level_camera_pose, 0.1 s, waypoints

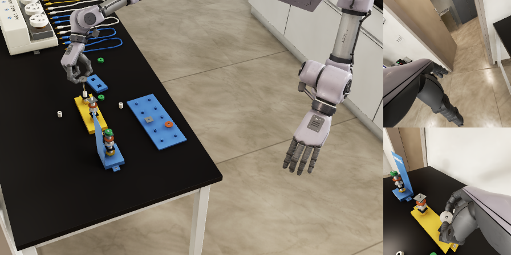R -345 1150 1398, 36 90 -25, -68 6 -73, 15, tips 15 25 109, 22 65 110, 5 44 69, -11 41 61, -27 38 55. L 349 969 897, 0 100 0, 55 0 84, 96, tips 15 12 123, 26 -105 124, 5 -106 125, -16 -106 122, -40 -102 103. Base. Camera 1285, 4 70 71, 100 -5 0
R414788600536590475432506427015t500500500i500500500m500500500r500500500l500500500 L587742474500600500555500584096t500500500i500500500m500500500r500500500l500500500 B500500500

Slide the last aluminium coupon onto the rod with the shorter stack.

R414795600535590475432506427011t501502499i500497499 B501500500
